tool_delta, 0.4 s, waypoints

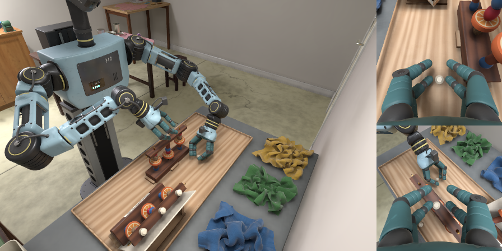R -55 538 633, 64 75 15, 23 0 -97, 27, tips 19 -21 131, 19 22 131, -19 21 131, -19 -21 132. L 58 703 663, -39 75 -53, -81 0 59, 25, tips 19 21 132, 19 -21 131, -19 -20 131, -19 21 131. Base. Camera 736, 2 63 78, 100 -2 0

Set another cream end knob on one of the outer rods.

R488494513500500500499t500500500i500500500r500499499 L500500500500500500499t500500499i500500501m500500500r500500501 B500500500
